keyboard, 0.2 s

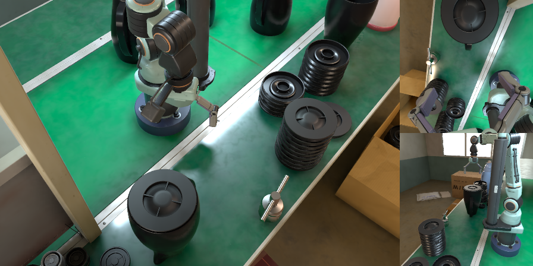R -23 542 423, 5 100 1, -98 5 19, 92. Camera 915, 1 81 59, 100 -1 0

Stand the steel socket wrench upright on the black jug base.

> d10 f17 w3 i1 e7 l4
